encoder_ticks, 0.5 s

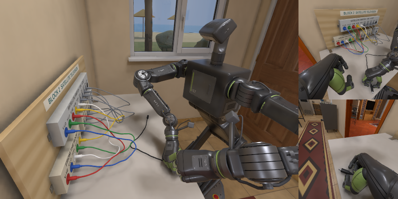R joints 87 1 -117 99 34 -33 112, 354 207 -4, -27 42 -87, 84 55 0, 10, tips 17 29 106, 18 65 107, 7 44 74, -10 41 66, -22 39 60. L joints 87 77 -81 94 129 -65 -7, 446 298 190, -28 -50 -82, -87 49 0, 10, tips 17 -29 106, 17 -65 108, 6 -44 74, -10 -40 66, -22 -39 60. Torso joints 376. Base. Camera 707 537 574, -43 -78 -45, -88 46 3
3038,2057,721,3178,2435,1670,3323,10,17,29,106,18,65,107,7,44,74,-10,41,66,-22,39,60,3033,2923,1132,3123,3514,1306,1970,10,17,-29,106,17,-65,108,6,-44,74,-10,-40,66,-22,-39,60,376,0,0,2048

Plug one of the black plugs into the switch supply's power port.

3034,2057,719,3177,2433,1670,3324,1,18,35,106,19,57,108,7,44,75,-10,41,66,-21,39,60,3032,2922,1132,3122,3514,1305,1970,10,17,-29,106,17,-65,108,6,-44,74,-10,-40,66,-22,-39,60,376,0,0,2048
